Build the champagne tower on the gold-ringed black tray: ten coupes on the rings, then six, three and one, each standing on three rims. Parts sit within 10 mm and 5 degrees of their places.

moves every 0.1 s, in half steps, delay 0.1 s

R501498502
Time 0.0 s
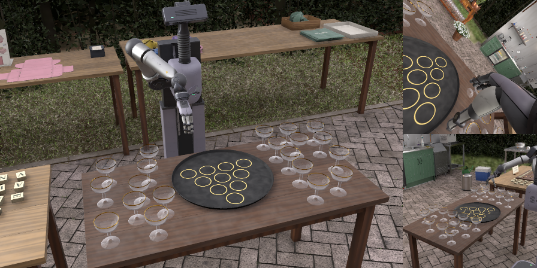C529 R481700632500600500525500403081t513490603i518589604m503590605r489590602e420631700

Rt500499500i500502500
Rt500493497i500508496m500505498r500502499
Rt500486492i500511493m500512493r500508496
Rt499483489i500517489m500516490r500512493
Rt500485488i500515489m500516488r500518487
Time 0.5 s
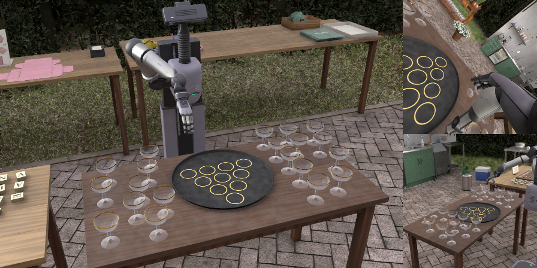C529 R481700632500600500525500403081t512478597i518599599m503600600r489597599e420631700

Ri500511491m500511491
hold
Rr500504497
hold
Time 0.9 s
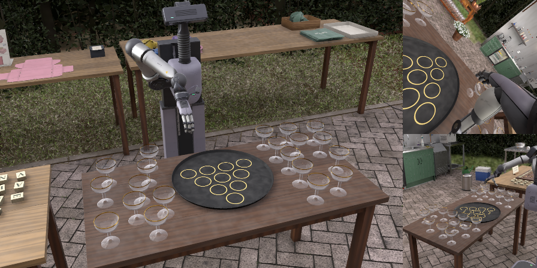C529 R481700632500600500525500403081t513469589i518610590m503611591r489611588e420631700

R501494502
R501482502e500482500
R501464502e500464500
R503444500e500448500
R502432503e500442503
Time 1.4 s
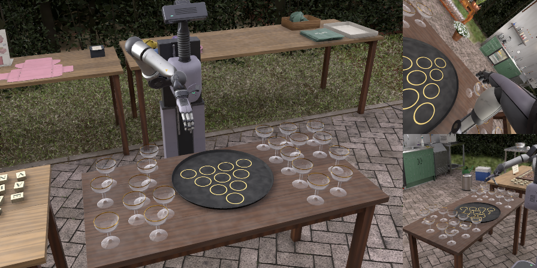C529 R481695632500600500524500403081t513469589i518610590m503611591r489611588e420627700

R502432503e500442503
R501438502e498444501
R501444502e500444500
R503446500e502444499
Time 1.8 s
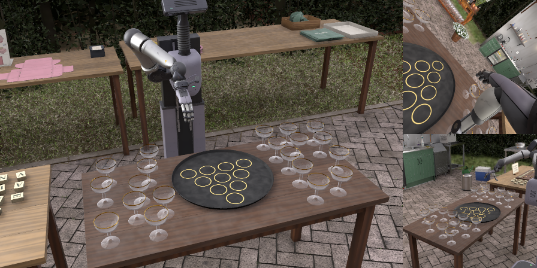C529 R481684632500600500525500403081t513469589i518610590m503611591r489611588e420618700

R503454500e503446498
R501468502e502458496
R501484502
hold
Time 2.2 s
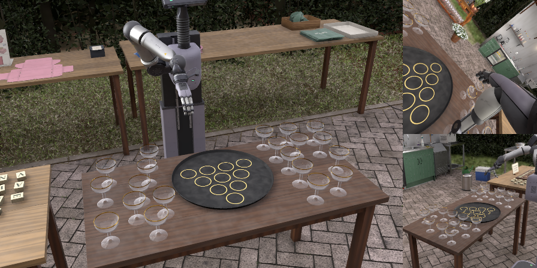C529 R481679632500600500525500403081t513469589i518610590m503611591r489611588e420610700

hold
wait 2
R501506502
R497522500500496503500e510498500
R490548497498492504500e522496499
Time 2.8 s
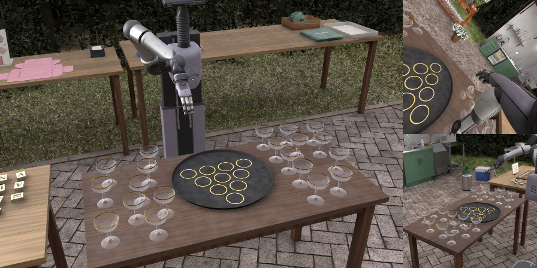C529 R481679632500600500525500403081t513469589i518610590m503611591r489611588e420610700

R480570497499488506500e533492500
R466590498499486506500e542492498
R447604503500482507500e552490498
R429608509500480507500e560490499
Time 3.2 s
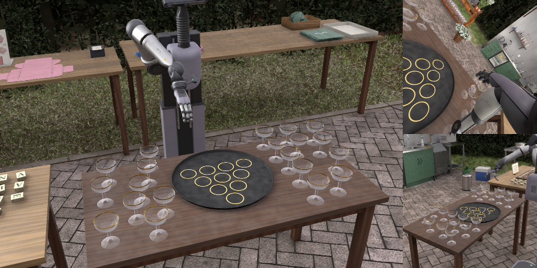C529 R477691631497600500531501405081t513469589i518610590m503611591r489611588e426609700

R409602519502480506500e565490503
R394588529504482505500e570492506
R384566539506484501500e572494508
R380540547504486499500e571496511
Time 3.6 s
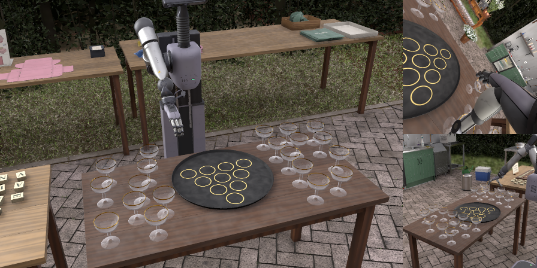C529 R462708634494600501541503409081t513469589i518610590m503611591r489611588e438607700

R383514552503488498500e568496513
R395492553501492494500e565498516
R409474549500494493500e559500515
R428466545498496494500e554502514
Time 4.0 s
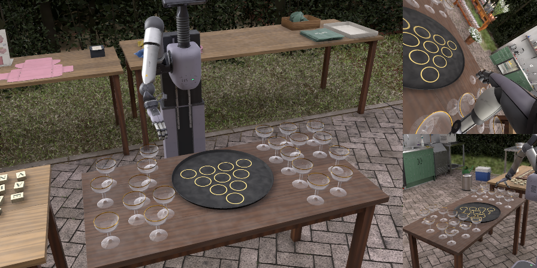C529 R445711641495600502547504412081t513469589i518610590m503611591r489611588e446607702

R446464539498498494500e544502514
R463468531498498494500e533502510
R479476519e520502507
R490486510
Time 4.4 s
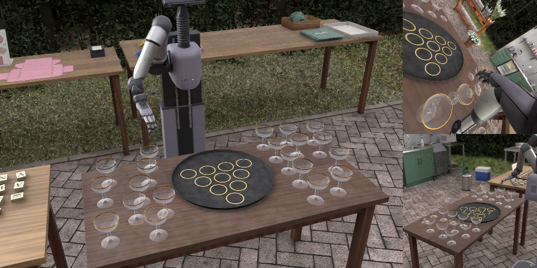C529 R435706647499600500549501413081t513469589i518610590m503611591r489611588e453607704

hold
hold
hold
hold
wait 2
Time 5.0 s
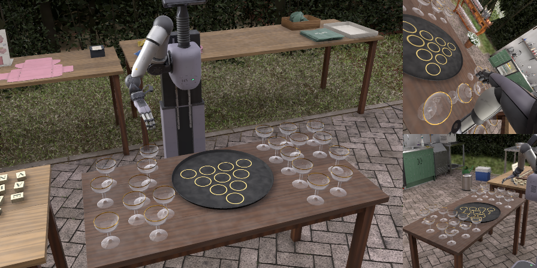C529 R434704648500600500549500413081t513469589i518610590m503611591r489611588e454607705

R504498502
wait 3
R501502502i500499501m500499501r500498501
R504526502498498501500t500507506i500495504m500491507r500494504
R505556504498494501500t500510508m500490508
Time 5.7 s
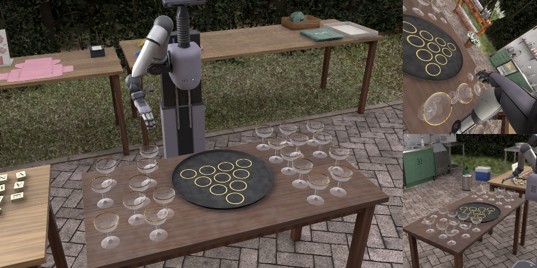C529 R434704648500600500549500413081t513469589i518609591m503610591r489610588e454607704

R508586504500492500500t500507506i500495504m500495504r500495504
R509602506500490500500t500500501i500495504m500496503r500496503
R509602506500492500500t500498499i500495504r500496503
R509590506498492501500t500499499r500496503
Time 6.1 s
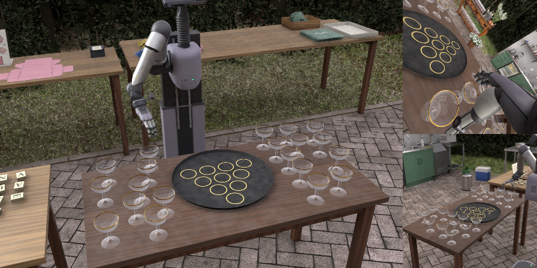C529 R435718649500600500553500415081t513476596i518603596m503602598r489604593e451615694

R506560505t500502501
Ri500498501m500499500
R502510503t500507504i500495503m500497501
Rt500502501i500499500m500499500
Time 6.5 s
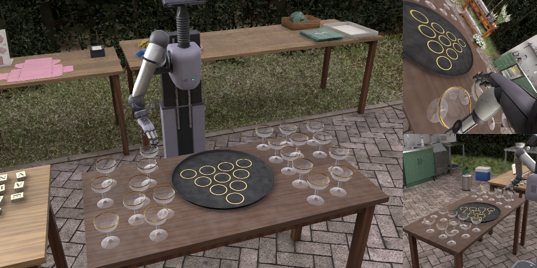C529 R436728649500600500555500417081t513477596i518599598m503600599r489600596e450620689

Ri500501499m500501500
hold
R501506502
R501518502
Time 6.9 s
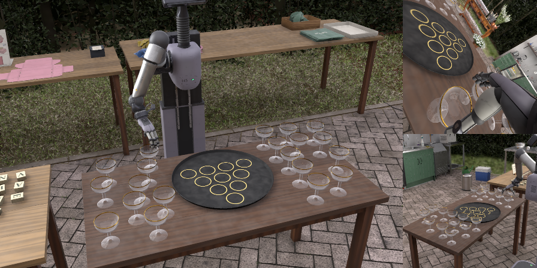C529 R436728649500600500555500416081t513479597i518599598m503600599r489600596e450620689

R501532502
R501544502
R501546502
R501544502
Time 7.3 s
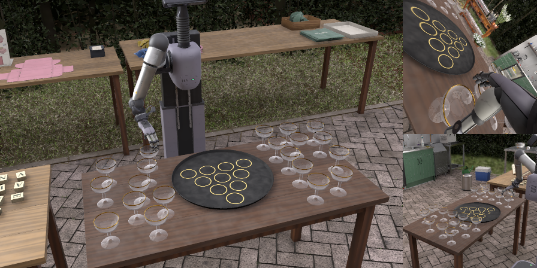C529 R436733649500600500555500416081t513479597i518600598m503600599r489600596e449625685

R501532502
R501518502
hold
hold
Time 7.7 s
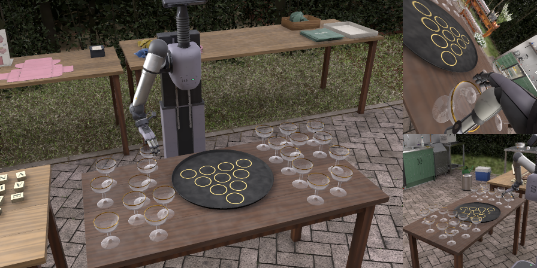C529 R436738649500600500555500417081t513479597i518600598m503600599r489600596e449628683

hold
Rt500502502i500497503m500495503r500497502
Rt500510506i500489507m500488506r500489506
Rt500511506i500488507m500488506r500489506
Ri500484505m500488503r500489504
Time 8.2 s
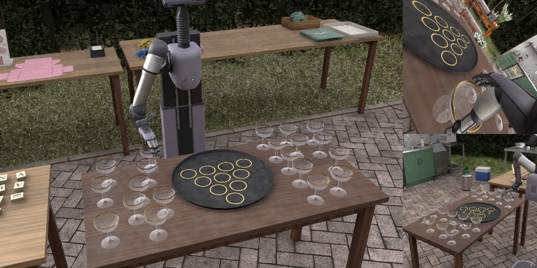C529 R436739649500600500555500416081t513481599i518597600m503596602r490597598e449629682

Rt500503501i500486502m500489501r500490502
Ri500497500m500488500r500487501
Rt500506502i500498501m500499501r500493500
Rt500520505i500495502m500499501r500499500
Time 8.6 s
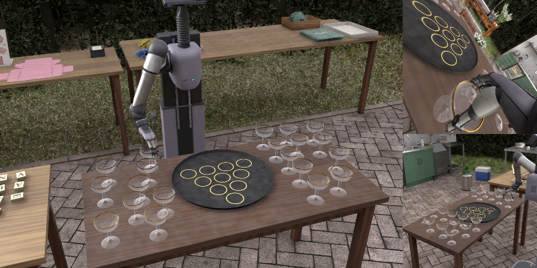C529 R436739649500600500555500417081t513485602i518582605m503582605r489582602e449629682

Rt500533505i499485502m500497500r500498500
Rt499535504i499484502m500493500
Rt499532503i499484501m501491500r501495501
Rr501494501
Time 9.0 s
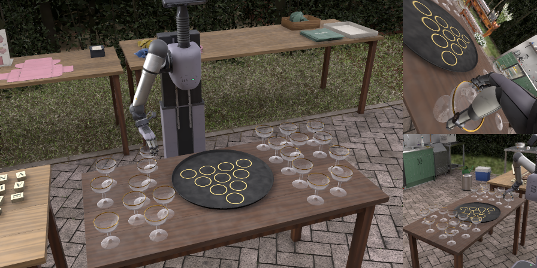C529 R436739650500600500555500416079t514491604i518581606m503584605r489585602e449628683

Rt498530503i499484501
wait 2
R503474500e507482512
R503444500e509460528
R501406502e510430553
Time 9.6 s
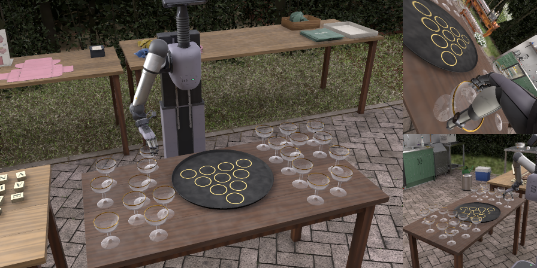C529 R436736649500600500555500416079t513490604i518580606m503584605r489585602e450626684

R501378502e510414573
R502366503500498500500t497530503i499486501r502494501e513410586
R506366501500496500500e518422589
R519392495500492500500
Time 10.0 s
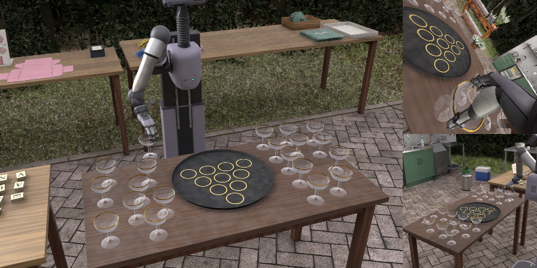C529 R436716649500600500556500417079t512490603i518580606m503584605r489585602e452612697

R535420486500484500500
R559452472500472500500
R579474462500462500500t500530503
R597488453500456500500e513512490
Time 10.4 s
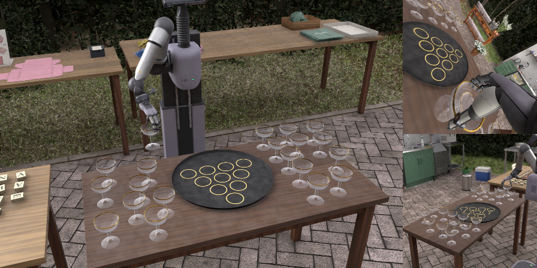C529 R444706645500600500566500425079t511490603i519580606m503584605r489585602e456609703

R608496450500452500500e504516482
R615496447500452500500e508524474
R618500447500450500500e516532468
R620508446500452500500t501529503e508538458
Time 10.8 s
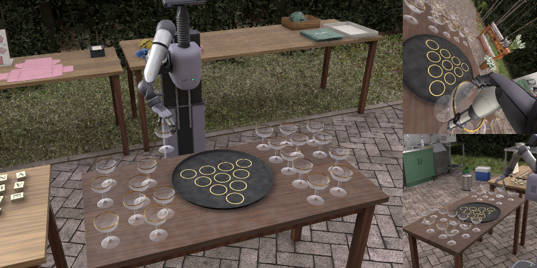C529 R459705638500600500582500443079t511491603i519580606m503584605r489585602e457611700

R618524447500454500500e509550450
R612548449499458498500
R606570451499462498500
R602586455499464498500
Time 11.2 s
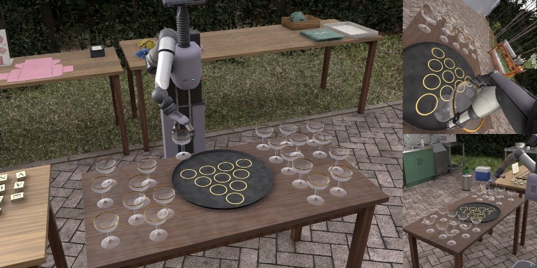C529 R480712628500600501595501468079t513491604i519580606m503584605r489585602e461622690

R596592457499466498500
R585588463499470498500
R570576469499476498500
R547550482
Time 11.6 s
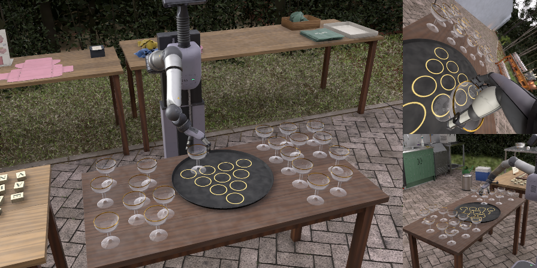C529 R494726621500600501599500485079t513491604i519580606m503584605r489585602e465641682

hold
R507506500497498500500
hold
hold
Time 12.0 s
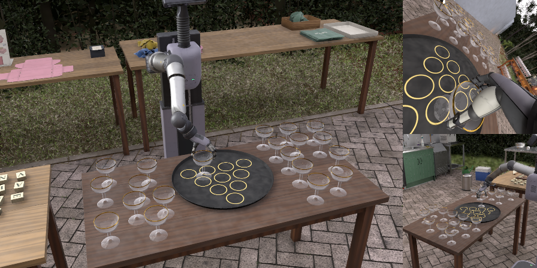C529 R497730620500600500599500488079t513491604i519580606m503584605r489585602e465645680

Ri497486501
hold
hold
R500496503
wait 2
R498498507497500502500
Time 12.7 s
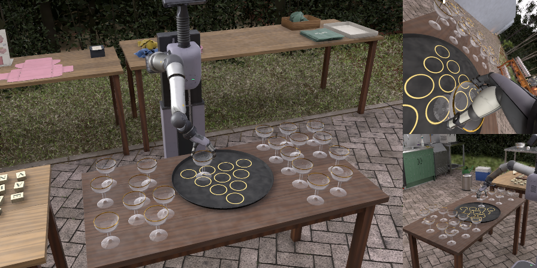C529 R497730620500600500599500488079t513491604i518580606m503584605r489585602e465645680

R494504512494500505500
R495514514
R497522510
R501528504
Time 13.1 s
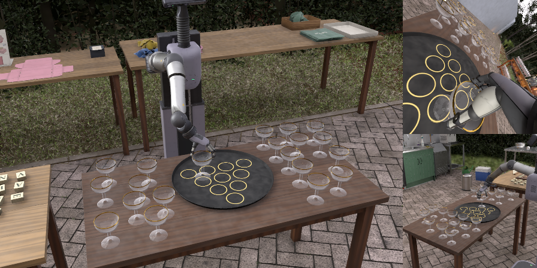C529 R496731621499600498599501488079t513491604i518580606m503584605r489585602e466644681

R500528503
R500526503
R501518502
R501512502
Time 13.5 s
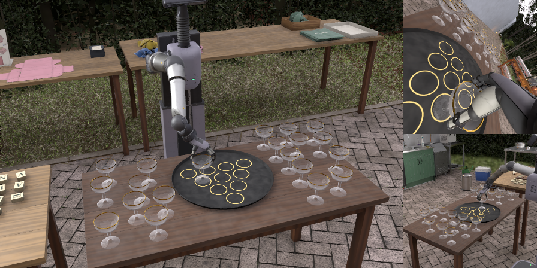C529 R496736621498600497599502488079t513491604i518580606m503584605r489585602e466647680

R501506502
hold
hold
R500498503t500528503r502493501
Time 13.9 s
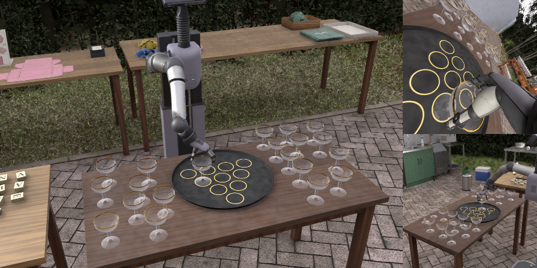C529 R496737621498600497599501488079t513491604i518580606m503584605r490585602e466648680

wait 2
Rt499514503i499493501m501495500r501497501
Rt499500500i500500501m500500501r499500500
Rt500499500i500501500m500502500r500502500
Rt500499499i500502500m500503500r500503500
Rt500498500i500502500m500504500
R501500502t500496498i500510497m500508498r500507498
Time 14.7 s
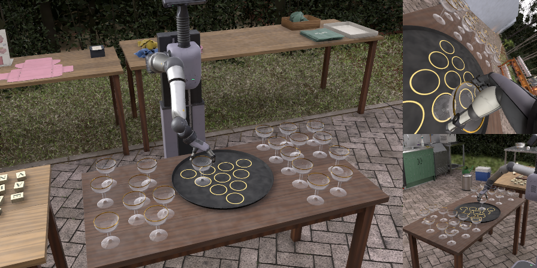C529 R496737621498600497599501488081t512487602i518583606m503586606r489587602e466648680

Rt500488493i500516492m500512494r500513494
Rt497491494m500511493
Rt498495496
Rt501500500
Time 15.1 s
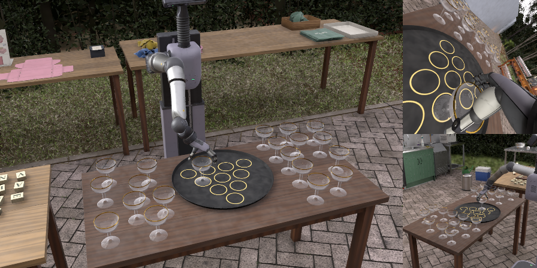C529 R496738621498600497599501488081t511477597i518598599m503598600r489599597e466648680

R497482502
R490452503502500499500
R466436501502504499500
R433444501502508499500e465446504
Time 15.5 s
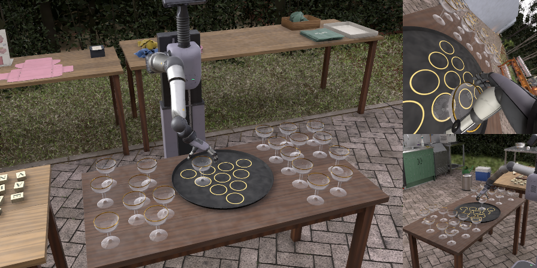C529 R495734621499600498599501488081t513479598i518600598m503600599r489601596e465644681

R397464501502512499500
R373482499503514498500
R359490500503516498500
R353496499503518498500
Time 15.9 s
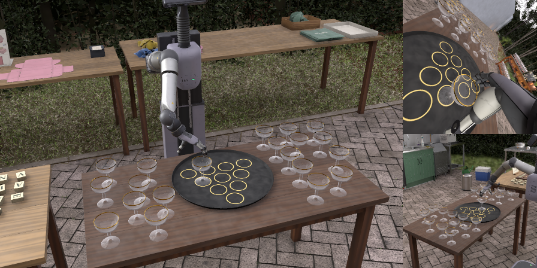C529 R479728620499600499598500482081t513479598i518600598m503600599r489601596e456637680

R352498500502520499500
R353498499500520500500
R353498499501520502500e420496491
R353498499501520502500e420500494
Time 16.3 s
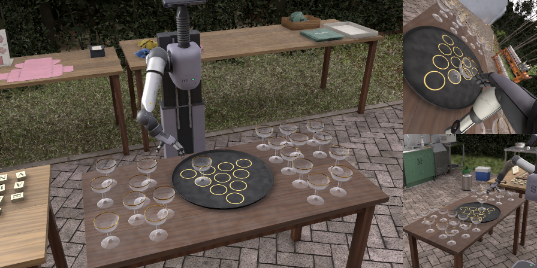C529 R455728620500600499596499471081t513479598i518600598m503600599r489601596e444636678

R352498500500520500500
R352498500500520500500
R354498501500520500500
R354498501501520502500
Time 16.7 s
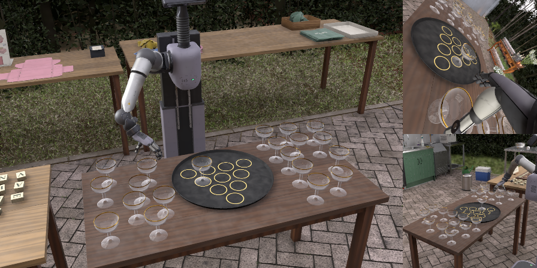C529 R430728620501600500592499460081t513479598i518600598m503600599r489601596e431637677

R353498499501520502500
R352498500498520501500
R357498501498518501500
R370498501498516501500
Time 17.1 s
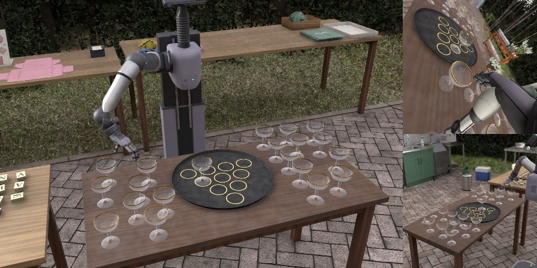C529 R406728619500600500587500450081t513479598i518600598m503600599r489601596e419643677

R398498502501512502500
R438498502
R473498501500504500500
hold
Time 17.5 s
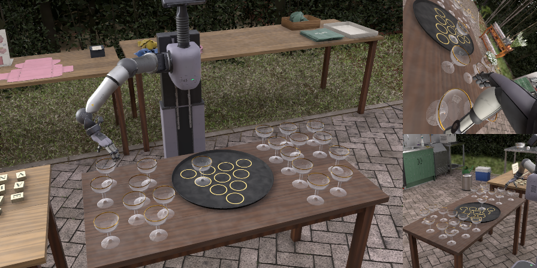C529 R390728619500600500583500445081t513479598i518600598m503600599r489601596e411648678

R501496502
hold
hold
R503510500
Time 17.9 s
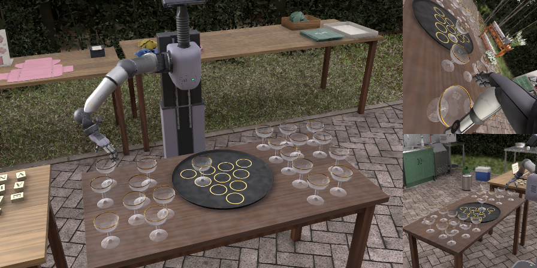C529 R390728619500600500583500444081t513479598i518600598m503600599r489601596e411648678

R503524500e491516502
R503540500
R501548502
R501548502
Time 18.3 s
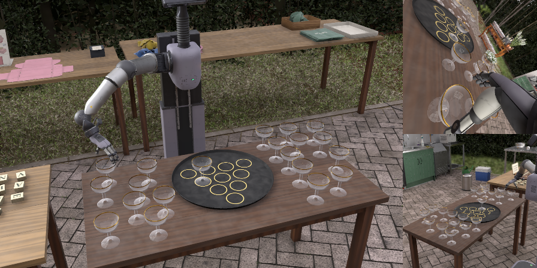C529 R390732619500600500583500444081t513479598i518600598m503600599r489601596e410652678

R501538502
R501524502
R501510502498500501500
hold
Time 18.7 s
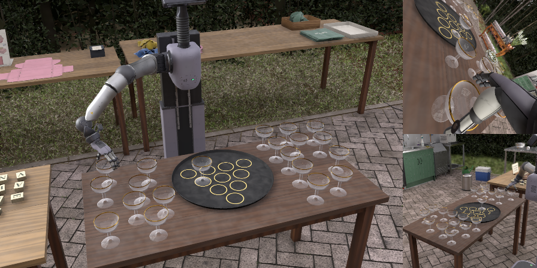C529 R390738619500600500583500444081t513479598i518600598m503600599r489601596e409656678

hold
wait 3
R504498502
hold
hold
